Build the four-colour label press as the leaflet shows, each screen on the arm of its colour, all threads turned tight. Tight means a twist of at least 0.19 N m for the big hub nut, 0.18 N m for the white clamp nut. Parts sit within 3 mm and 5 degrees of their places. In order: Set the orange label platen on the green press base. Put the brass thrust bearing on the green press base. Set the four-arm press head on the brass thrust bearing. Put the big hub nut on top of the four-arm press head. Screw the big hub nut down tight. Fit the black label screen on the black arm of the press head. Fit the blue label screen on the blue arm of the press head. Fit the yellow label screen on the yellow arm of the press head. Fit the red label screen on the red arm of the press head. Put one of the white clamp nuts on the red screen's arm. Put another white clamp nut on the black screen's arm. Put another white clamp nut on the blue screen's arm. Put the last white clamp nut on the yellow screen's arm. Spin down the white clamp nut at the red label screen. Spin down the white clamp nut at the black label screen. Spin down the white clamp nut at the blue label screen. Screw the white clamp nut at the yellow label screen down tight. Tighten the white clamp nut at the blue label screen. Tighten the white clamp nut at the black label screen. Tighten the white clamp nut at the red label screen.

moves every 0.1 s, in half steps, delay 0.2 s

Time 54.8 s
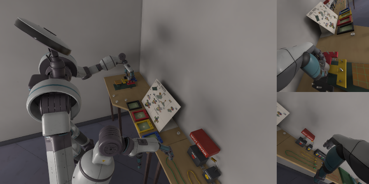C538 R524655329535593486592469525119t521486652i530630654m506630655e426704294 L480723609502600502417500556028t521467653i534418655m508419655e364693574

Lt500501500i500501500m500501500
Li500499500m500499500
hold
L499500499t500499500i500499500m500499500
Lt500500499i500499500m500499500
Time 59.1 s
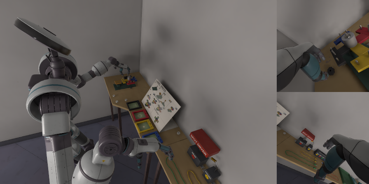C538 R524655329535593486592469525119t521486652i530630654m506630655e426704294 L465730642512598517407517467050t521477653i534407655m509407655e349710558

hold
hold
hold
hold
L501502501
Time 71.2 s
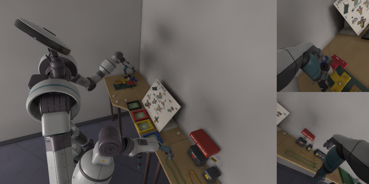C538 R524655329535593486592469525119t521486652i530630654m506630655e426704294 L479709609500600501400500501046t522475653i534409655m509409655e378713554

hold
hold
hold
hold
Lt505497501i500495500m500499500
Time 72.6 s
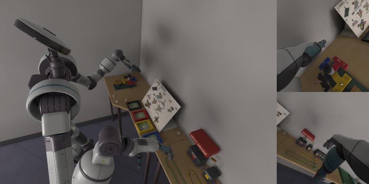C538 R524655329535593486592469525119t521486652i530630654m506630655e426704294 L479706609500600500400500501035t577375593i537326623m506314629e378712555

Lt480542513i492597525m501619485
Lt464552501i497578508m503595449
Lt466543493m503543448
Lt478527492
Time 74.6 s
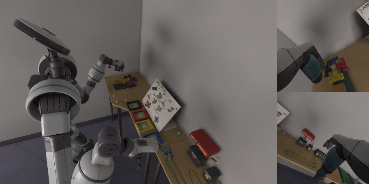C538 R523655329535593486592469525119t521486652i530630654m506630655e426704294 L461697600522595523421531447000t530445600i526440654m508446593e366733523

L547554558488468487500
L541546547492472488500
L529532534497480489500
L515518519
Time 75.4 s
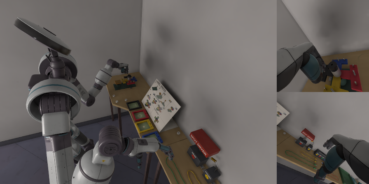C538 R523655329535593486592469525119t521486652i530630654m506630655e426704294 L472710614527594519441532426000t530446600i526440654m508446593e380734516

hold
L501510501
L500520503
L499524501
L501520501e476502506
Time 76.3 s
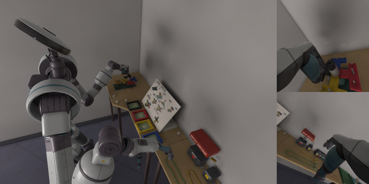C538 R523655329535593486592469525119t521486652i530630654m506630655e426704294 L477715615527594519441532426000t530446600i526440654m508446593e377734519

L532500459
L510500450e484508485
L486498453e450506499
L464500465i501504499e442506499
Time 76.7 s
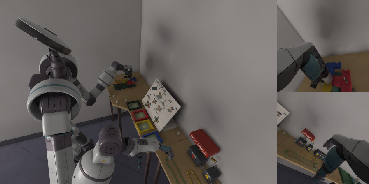C538 R524655329535593486592469525119t521486652i530630654m506630655e426704294 L484715609527594519441532426000t530445600i525438654m508446593e380734517

L451500486e450506496
L444500509i500504498
L447500536i500503499
L464502553i499496502
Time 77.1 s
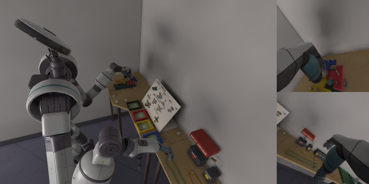C538 R524656328534593486592469525119t521486652i530630654m506630655e426704294 L478715603528594519440533427000t530446600i527447651m508446593e371736516

L495504554i498493503
L523504550
L544502529i498494502
L551500508i499495502
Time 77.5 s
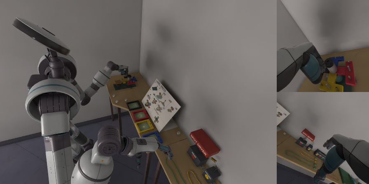C538 R523654330535593486592469525119t521486652i530630654m506630655e426704294 L474715613527594519441532426000t530446600i526444652m508446593e369734522

L547500483i499498501
L535500467
L513500455i500502499
L493500454
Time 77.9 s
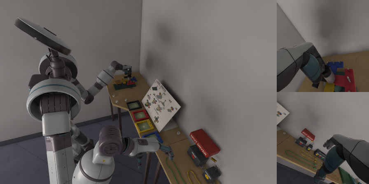C538 R524655329535593486592469525119t521486652i530630654m506630655e426704294 L483715612527594519441532426000t530445600i525437655m508446593e376733522

L472500462
L456500477
L445500502i500503499
L442500529
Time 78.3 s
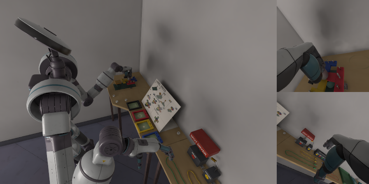C538 R524655329534593486592469525119t521486652i530630654m506630655e426704294 L482715603528594519440532427000t530446600i526439654m508446593e373735516

L456502552i499499500
L485502562i499498501
L516504557t500498499i499497501
L539504540i499496501
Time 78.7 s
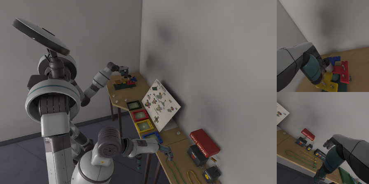C538 R523655329535593486592469525119t521486652i530630654m506630655e426704294 L472715610527594519441532426000t530448601i527446652m508446593e367735519

L550502513t500498499i499493502
L553500489i499495502
L541500469i499497501
L522500458i500502499
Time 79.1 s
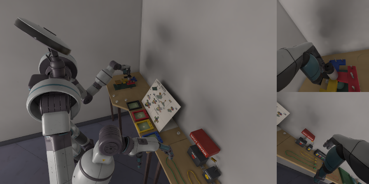C538 R524655330535593486592469525119t521486652i530630654m506630655e426704294 L481716614527594519441532426000t530445600i525438654m508446593e374733523

L497500455i500501500
L478500459i500501500
L459500474
L447500493i500505499
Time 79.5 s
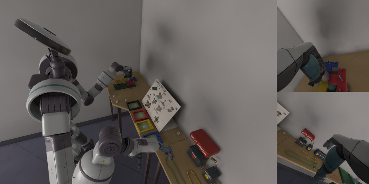C538 R524655329535593486592469525119t521486652i530630654m506630655e426704294 L483716605527594519441532426000t530445600i525435655m508446593e375735518

L445500520i500505499
L448500547i500505498
L472502561i499497501
L503502559
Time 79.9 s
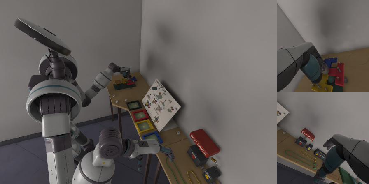C538 R524655328535593487592469525119t521486652i530630654m506630655e426704294 L474715605527594519441532426000t530446600i527448650m508446593e368735517

L532502542i498493503
L549502523i498493503
L561500501
L560498487i499497501
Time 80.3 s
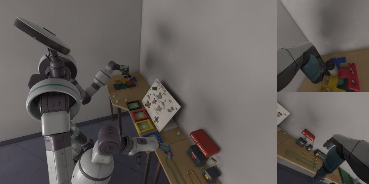C538 R524655330535593486592469525119t521486652i530630654m506630655e426704294 L477716615527594519441532426000t530445600i526441653m508446593e371733523

L542482483
L518470486i500501500
L504474493
L500490497
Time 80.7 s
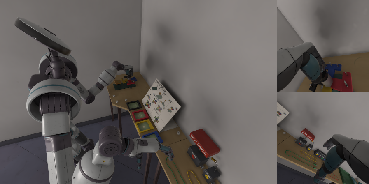C538 R524655329535593486592469525119t521486652i530630654m506630655e426704294 L486713612527594519441532426000t530445600i525438654m508446593e379732524

L500498500i500501500
Li500501500
hold
hold
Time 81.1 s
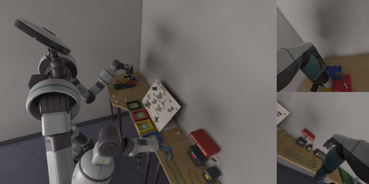C538 R524655329535593486592469525119t521486652i530630654m506630655e426704294 L486711612527594519441532426000t530445600i526439654m508446593e379731524

Li500499500
Lt500499507i499489503m500500505
Lt497510536i500468506m499498524
Lt494540552i503448503m499473549
Lt493562541i505446497m501433552
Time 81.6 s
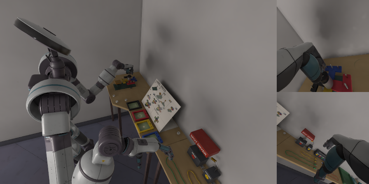C538 R524655329535593486592469525119t521486652i530630654m506630655e426704294 L486711612527594519441532426000t529445613i525426657m508447603e379731524

Lt495554516i507465495m502437532
Lt497539502i506482496m502456510
Lt497538493m501480500
Lt501539490
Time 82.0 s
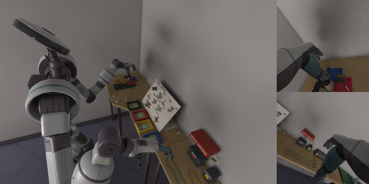C538 R523655328535593486592469525119t521486652i530630654m506630655e426704294 L486707612527594519441532426090t520487656i532373654m509379655e380730526

Lt503536490
Lt501505499
Lt500492503
Lt500489504
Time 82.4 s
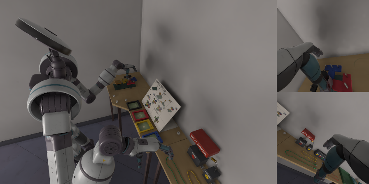C538 R524655330535593486592469525119t521486652i530630654m506630655e426704294 L487712612527594519441532426119t522525648i534372654m509370654e380731524

L497502497500498500500t500492503i500502500m500502500
L486502485493490505500t500493502i500505500m500505500
L471502469488482511500t500491502i500507500m500509500
L458498457484478515500t500490501i500506498m500510500
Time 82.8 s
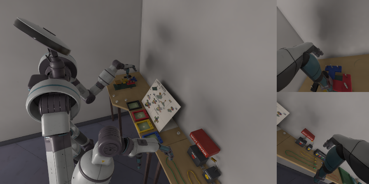C538 R524655329535593486592469525119t521486652i530630654m506630655e426704294 L485712611526595518443530424117t522512652i533378656m509372654e380732523

L455498457481474518500t500489500m500511500
L469498478480472520500t499490500i500505499m500510500
L490502505481472521500t499490500i501507500m500510500
L516504530483474522500t500490500i501509500m500510500
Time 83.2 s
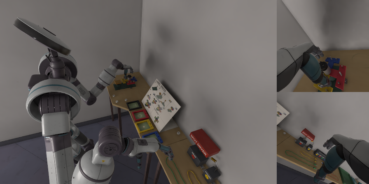C538 R523655329535593486592469525119t521486652i530630654m506630655e426704294 L477712603513599510455515412093t522499653i533385654m509386654e385732520

L532504539486478519500t500489500i500510500m500511500
L526500528492486512500t500490500i500510500m500511500
L510500509t500490500i500511500m500511500
Lt500491500i500511500m500505500
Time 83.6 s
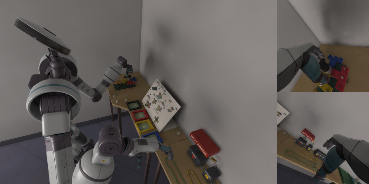C538 R524655330535593486592469525119t521486652i530630654m506630655e426704294 L480712609501600500468500405067t521486653i534398654m509399654e398726526

Lt500492500i500505500m500505500
L499500501500500500500t500498500i500504500m500504500
L501502501t500498500
Lt500496500i500504500
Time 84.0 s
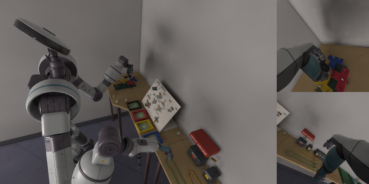C538 R523655329535593486592469525119t521486652i530630654m506630655e426704294 L480712609500600500468501405049t521477653i534407655m509407654e398726526

Lt500499500i500501500
L499502499
L496512499t500501500i500499500
L493522499
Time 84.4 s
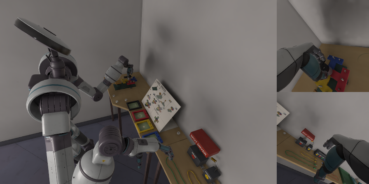C538 R524655329535593486592469525119t521486652i530630654m506630655e426704294 L480712609500600500468500405046t521475653i534410655m509409654e398726527

L494520500
hold
hold
hold
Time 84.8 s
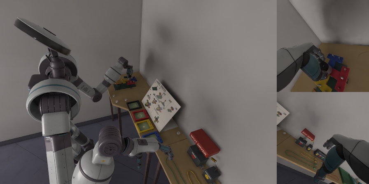C538 R524655329535593486592469525119t521486652i530630654m506630655e426704294 L479715609501600500468500405046t521475653i534409655m509409654e397727525

hold
Lt500496500i500503500m500503500
Lt500494500i500505500m500505500
Li500505500m500505500
Lt500495500i500505500m500505500
Lt500501500i500505500m500505500
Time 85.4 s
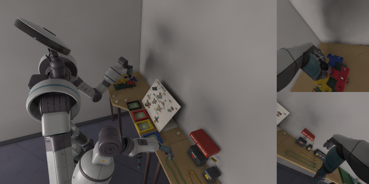C538 R524655329535593486592469525119t521486652i530630654m506630655e426704294 L479716609500600500468500405037t521471654i534414655m509413654e397727525

L500502500t500501500i500505500m500505500
Li499500500m500505500
Lt501492498i499503499m500502499
Lt502480496i499508498m500506497
Lt502472492i499513496m499510495
Lt502478494i499511497m499509496
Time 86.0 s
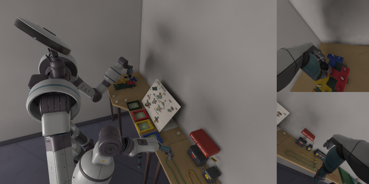C538 R524655329535593486592469525119t521486652i530630654m506630655e426704294 L479716609500600500468500405031t521469653i533418654m509418654e397727525

L500502500m500510497
L500504500500520500500t503479495i498511497
L500504500499556501500m500509497
L501504501499586501500t503476494i498513497m499511496
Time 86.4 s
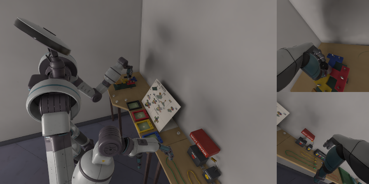C538 R524655329535593486592469525119t521486652i530630654m506630655e426704294 L479716609500600501464501407029t521468653i534418654m509419654e395727526

L500504500497598500500t502473492i498515496m499512495
L500504500497600497500t503470491i498516496m499513495
L501504499497598497500m500513495
L501504499497578497500t502471491
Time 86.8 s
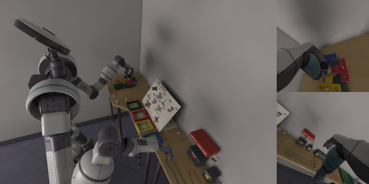C538 R523655329535593486592469525119t521486652i530630654m506630655e426704294 L479716609499600501415500447029t522468653i533418655m508420654e383724537

L501504499496542499500i499516495
L501504499497514500500
hold
hold
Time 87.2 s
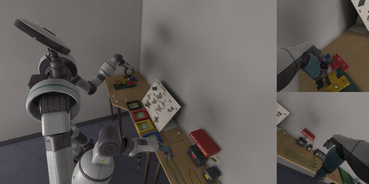C538 R524655329535593486592469525119t521486652i530630654m506630655e426704294 L479716609500600501402500480029t521468653i534418654m509419654e380720545

hold
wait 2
L501502499500530500500e502488515
L501502499499558501500
L501502499497574500500
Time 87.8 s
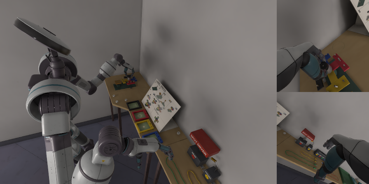C538 R523655329535593486592469525119t521486652i530630654m506630655e426704294 L479716609500600501402500481029t520468653i534419654m509419654e380719546

L500502500497574500500
L501502499499574499500
L500502497499568499500e503446559
L500502497499544501500
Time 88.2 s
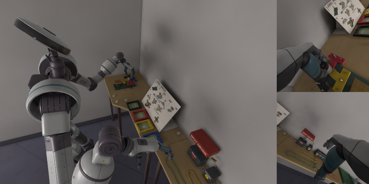C538 R523655329535593486592469525119t521486652i530630654m506630655e426704294 L480716609500600501405500531029t521468653i534418654m509420654e381710557

L499502499499518501500
hold
hold
hold
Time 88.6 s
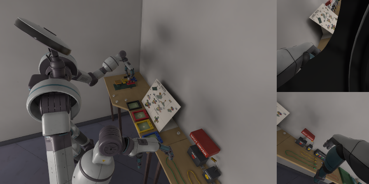C538 R524655329535593486592469525119t521486652i530630654m506630655e426704294 L480716609500600501416500555028t523468653i534418654m509421653e381705562

Lt500470490m500510496
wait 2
L498500496500536500500e484452548
L498500496500566500500e482412580
L496500499499554501500e485422567
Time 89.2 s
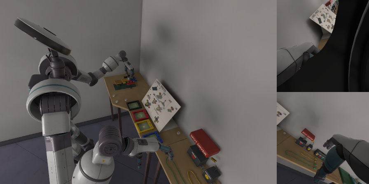C538 R524655329535593486592469525119t521486652i530630654m506630655e426704294 L480716609501600500417500556028t523468653i534418654m509421653e380702565

Le491460532
hold
L496500496500502500500t498471491i498518495
hold
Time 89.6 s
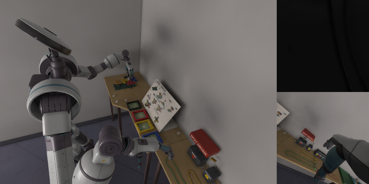C538 R524655329535593486592469525119t521486652i530630654m506630655e426704294 L480716609500600500437500578028t524467653i534417655m509421653e377691574

hold
hold
L496500496500516500500
L496500496500528500500e514476515
L496500496499524501500t497472491m500509497e505472518
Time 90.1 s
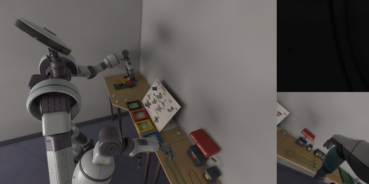C538 R524655329535593486592469525119t521486652i530630654m506630655e426704294 L480716609500600500437500578028t524467653i534417655m509421653e378691575

hold
Le493490507
L493500496501504501500t495471490m500507497
hold
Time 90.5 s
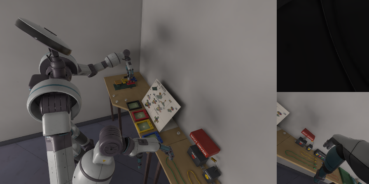C538 R524655329535593486592469525119t521486652i530630654m506630655e426704294 L480716609501600500447501585027t525467653i534416655m508423653e379687577

hold
Lt496478494i498514496m501505498
Lt498493498i499505499m500502499
Lt500501500i500499500m501500500
Lm500499500
Lt500501500
